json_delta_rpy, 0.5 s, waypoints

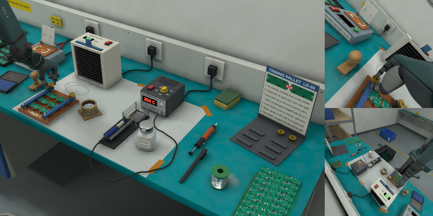R 467 184 49, 0 0 -100, 93 38 0, 10, tips 15 28 124, 15 63 125, 7 44 67. Base. Camera 38 -1150 917, 47 65 -60, 81 -59 0

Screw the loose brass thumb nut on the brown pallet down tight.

{"arm": {"position": {"x": 0.1, "y": 0.4, "z": 0.2}, "grip": 0.18, "thumb": {"thumb_x": -1.0, "thumb_y": -5.0, "thumb_z": 0.0}, "index": {"index_x": 1.1, "index_y": 5.0, "index_z": 0.0}, "middle": {"middle_x": 0.0, "middle_y": 0.0, "middle_z": 3.2}}, "base": {"forward": 0.1, "left": 0.0, "turn_left": 0.0}}
